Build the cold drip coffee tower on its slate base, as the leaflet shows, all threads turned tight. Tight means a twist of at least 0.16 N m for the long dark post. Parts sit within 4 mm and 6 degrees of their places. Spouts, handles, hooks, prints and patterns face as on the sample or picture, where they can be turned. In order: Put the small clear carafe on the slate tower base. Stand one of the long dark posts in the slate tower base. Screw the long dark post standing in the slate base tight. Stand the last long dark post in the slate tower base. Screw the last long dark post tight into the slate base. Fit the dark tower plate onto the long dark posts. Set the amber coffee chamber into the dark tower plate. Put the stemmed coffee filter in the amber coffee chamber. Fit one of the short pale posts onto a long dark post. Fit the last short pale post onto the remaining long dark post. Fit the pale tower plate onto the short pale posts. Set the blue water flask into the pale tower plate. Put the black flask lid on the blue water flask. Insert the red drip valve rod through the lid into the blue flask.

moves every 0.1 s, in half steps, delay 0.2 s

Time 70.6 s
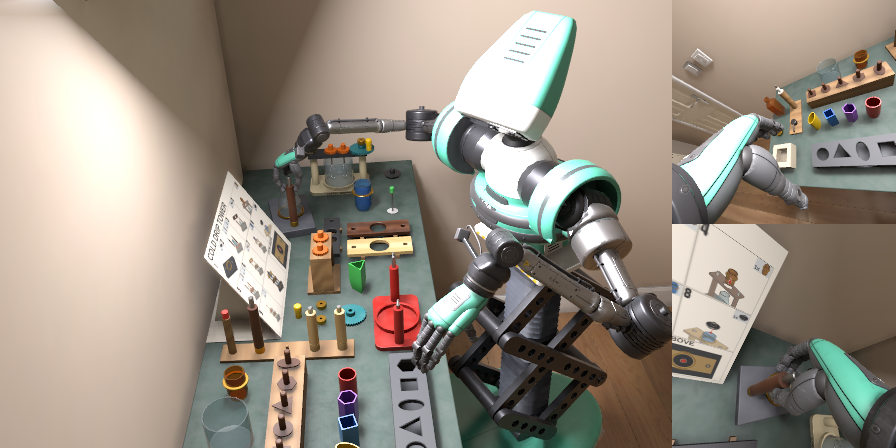C533 R444765714501600500406501533024t514527624i524566625m506565625r490543556l478542551e544734739 L532728495500600500591500541096t515512623i521394624m504394625r488393622l472396602e623729503

Ri500501500m500502500r500499502l500499501
R500500500500496500500r500498506l501498505
R499500498500482500500i499501500r500499504l500499504
R501500498499472502500t501499500r500497504l500499503
Rr500498504l501498503
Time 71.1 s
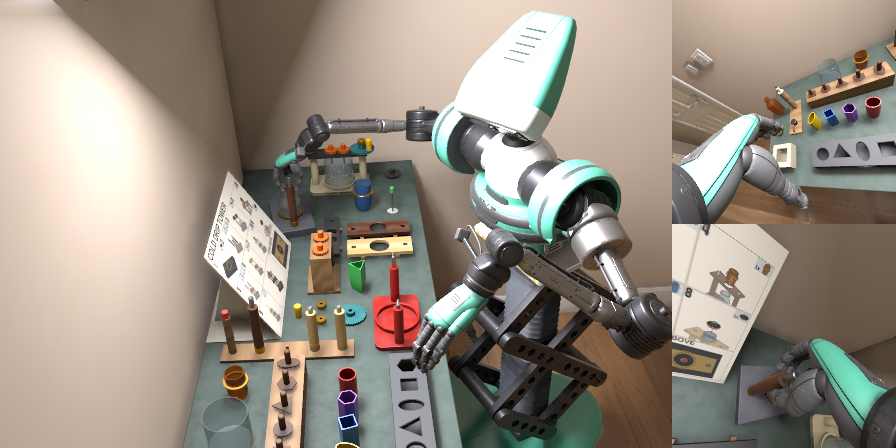C533 R444765714501600500405501532028t514525624i524568625m506568625r490542558l478540553e545734739 L532728495500600500591500541096t515512623i521394624m504394625r488393622l472396602e623729503

R500500500500494500500l501499503
hold
Rt500503500i500496500m500496500r500501502l500501502
Rt500509500i500491500m500491500
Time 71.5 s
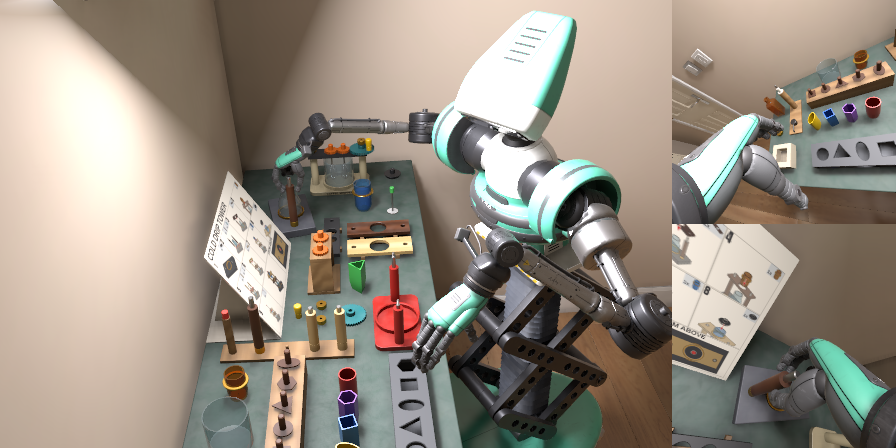C533 R444765714500600500402500519029t515525624i523569625m506569625r490539564l479538558e546736739 L532728495500600500591500541096t515512623i521394624m504394625r488393622l472396602e623729503

Rt500511500i500489500m500489500
Rt500500499i500500499m500500499
Rt501510496i499497498m500496496r500500499l501500499
Rt503524490i498491495m499489493r500500497l501500497
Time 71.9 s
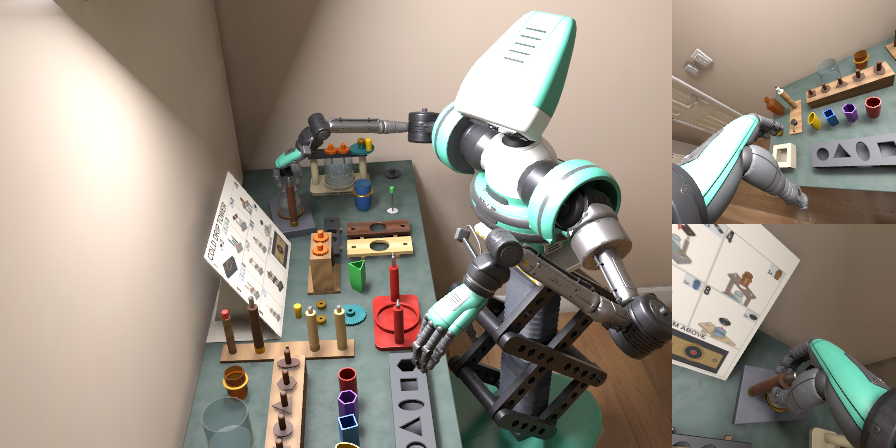C533 R444765714500600500402500519018t515529625i524562626m506564627r490540566l478539559e546735739 L532728495500600500591500541096t515512623i521394624m504394625r488393622l472396602e623729503

Rt504532486i498485494m499484492
Rr500500497l501500497
Rt504531487i498485495m500483493r500500497
Rl500500498
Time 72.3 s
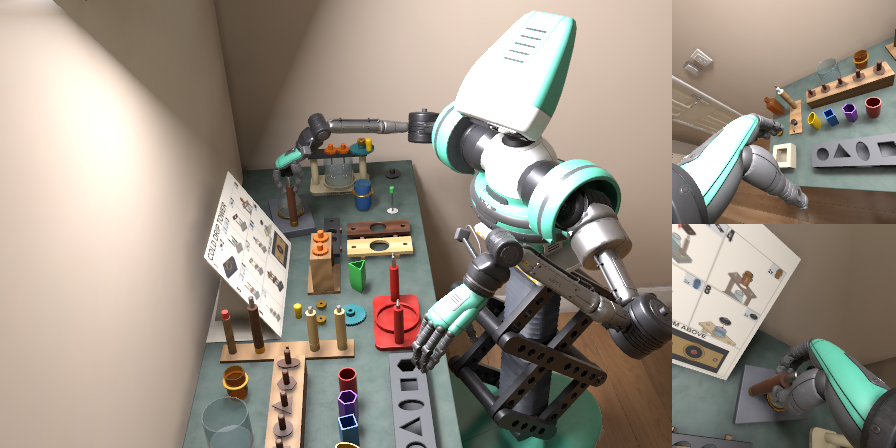C533 R444766714500600500402500519016t515532623i524562624m506564624r490540563l479539557e546736739 L532728495500600500591500541096t515512623i521394624m504394625r488393622l472396602e623729503

Rt503530487i497486495r500500497l500500498
Rt502523492i497490497m499487495l500500498
Rt502521492i497491497m499488495r500501497l500501498
Rl500501498
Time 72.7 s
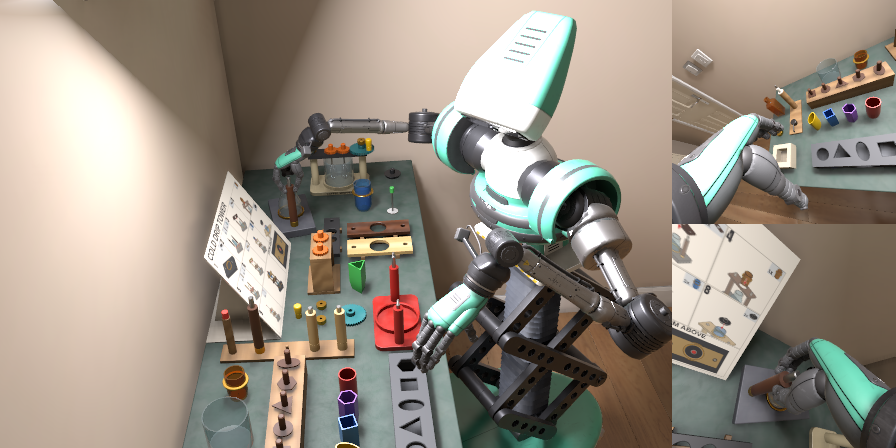C533 R444766714500600500402500519016t516532623i524561624m507564625r490540560l479539554e546736739 L532728495500600500591500541096t515512623i521394624m504394625r488393622l472396602e623729503

Rr500501498
Rt503524491i498489496m499486494r500501499l500501499
Rt503528488i498487495m499485493
R501498502500502500500t504531486i498485494m499483492r499501499l500501499
R501498502500512500500r499501499
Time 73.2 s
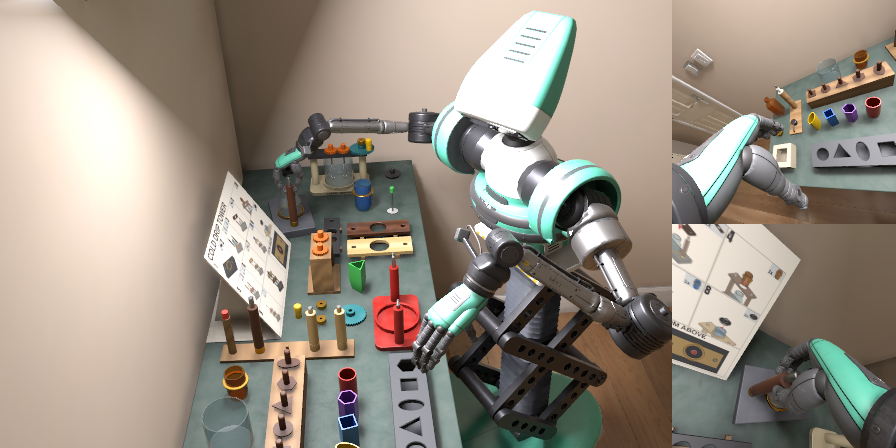C533 R444766714500600500402500519016t515531623i523561625m506564625r490541557l478541551e546736739 L532728495500600500591500541096t515512623i521394624m504394625r488393622l472396602e623729503

R501496502500520500500t504531486r500501499
R501496502501524502500i497486495r500502499
R499496502501522502500
hold
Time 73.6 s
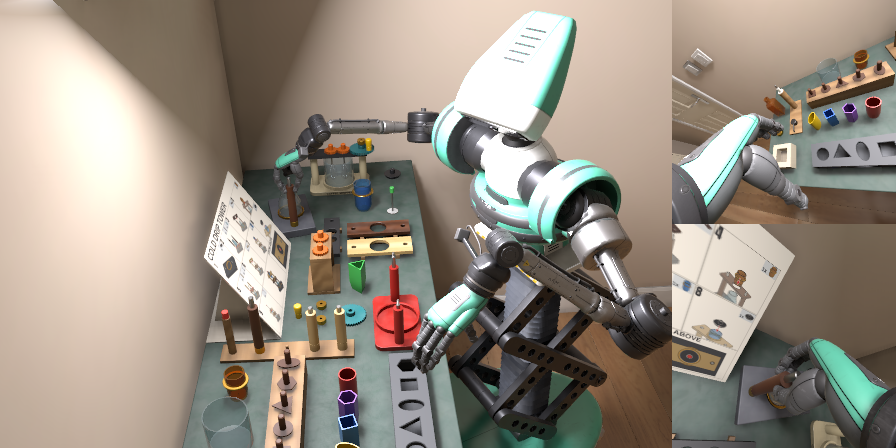C533 R444766714500600500405500530016t514532623i524560624m506564625r490543556l478542551e545735739 L532728495500600500591500541096t515512623i521394624m504394625r488393622l472396602e623729503

hold
R501496504501510498500
R501496504501518498500
R501496504502520499500t508532486i497488495
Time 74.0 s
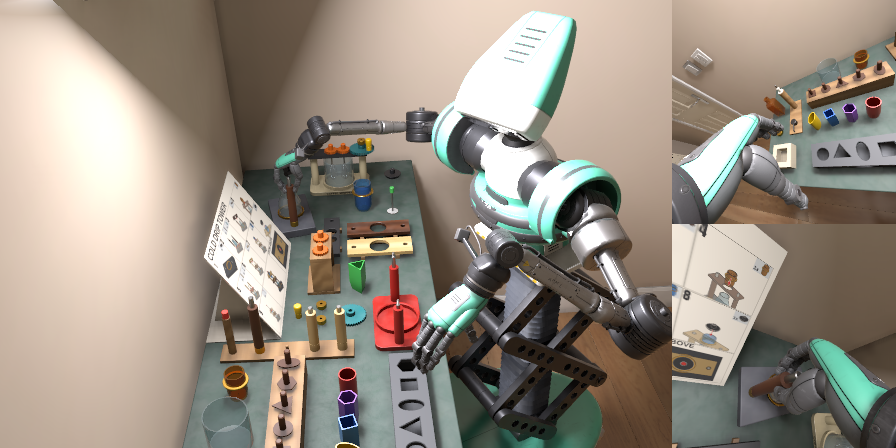C533 R444766714500600500407500537015t513532623i524560624m506564625r490543556l478542551e544734739 L532728495500600500591500541096t515512623i521394624m504394625r488393622l472396602e623729503

R502496506502518499500
R502496506500512500500
hold
hold
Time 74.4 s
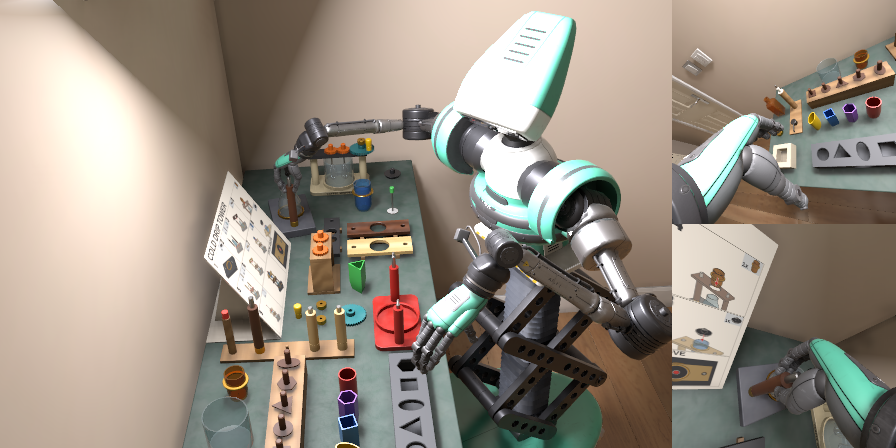C533 R444766714500600500412500547016t512532623i524560624m506564625r490543556l478542551e542732739 L532728495500600500591500541096t515512623i521394624m504394625r488393622l472396602e623729503

hold
Rt510532486m499482492
hold
hold
Re499508496
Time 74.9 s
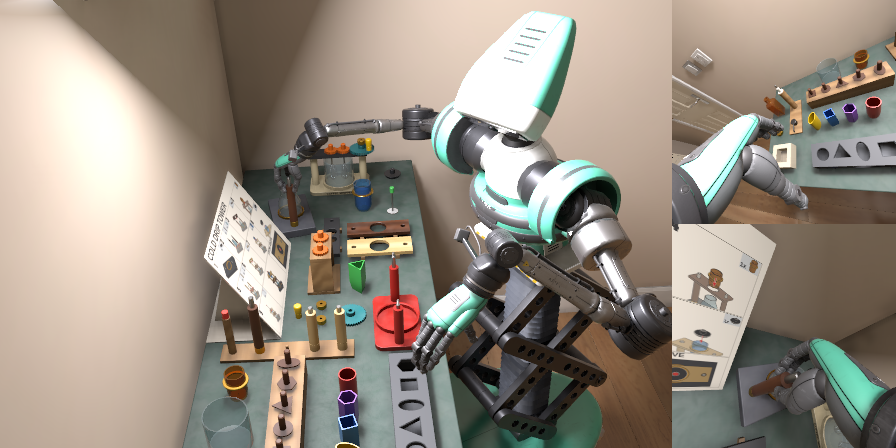C533 R444766714500600500412500547015t513532623i524560624m505564625r490543556l478542551e542732739 L532728495500600500591500541096t515512623i521394624m504394625r488393622l472396602e623729503

Ri497486495e496524489
Re497538482
Re495546478
Re493542477
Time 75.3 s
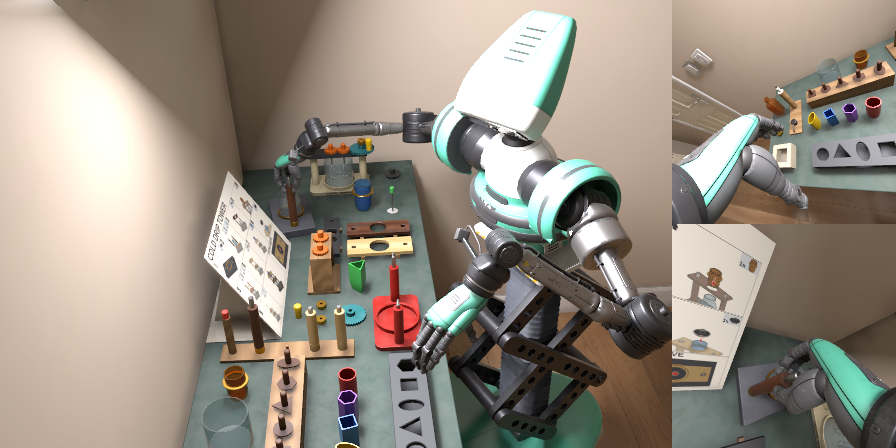C533 R444766714500600500412500548015t514532623i524561625m504564625r490543556l478542551e542737737 L532728495500600500591500541096t515512623i521394624m504394625r488393622l472396602e623729503

Re495528483
hold
R501496504
hold
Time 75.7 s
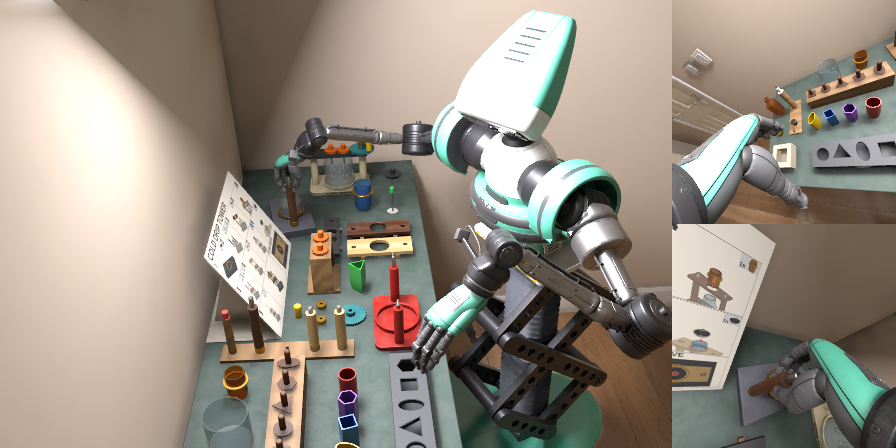C533 R444766714500600500412500548015t514532623i524561625m504564625r490543556l478542551e541743733 L532728495500600500591500541096t515512623i521394624m504394625r488393622l472396602e623729503

hold
R501500502500500500500
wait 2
R501498502
R500500500500500500500
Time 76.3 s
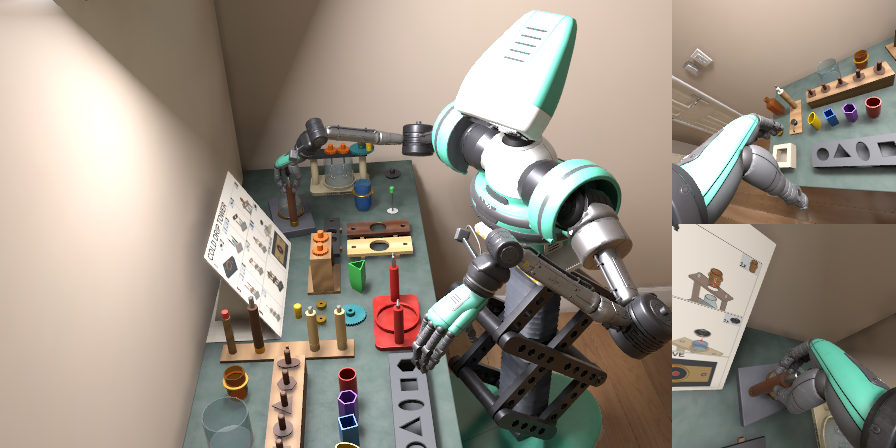C533 R444766714500600500412500547015t514532623i524560625m504564625r490543556l478542551e541743733 L532728495500600500591500541096t515512623i521394624m504394625r488393622l472396602e623729503

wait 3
Rt507525490i498488495m501486494
Rt503510497i499495498m501494498
Rt500499500i500501500m500501500
Rt500499500
Rt500499500i499502500m499502500
Rt500499500i500502500m500502500
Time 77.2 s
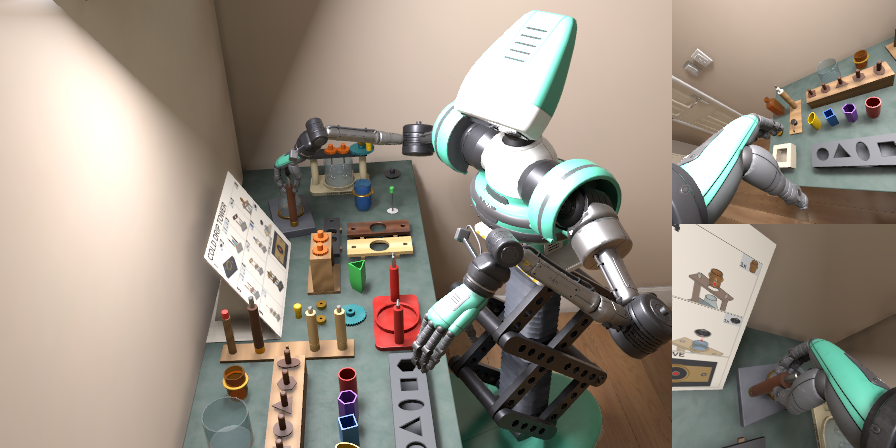C533 R444766714500600500412500547019t514529624i524562625m504565625r490543556l478542551e541743733 L532728495500600500591500541096t515512623i521394624m504394625r488393622l472396602e623729503

Rt500495500i500505500m500505500r500499501l500500501
Rt501490500i500510500m501508500r500498504l500499504
Rt501492500i500508500m501506500r500499503l501497504
Rt501496500m502502500r500498506l500499504
R500496500r500499504l500500502
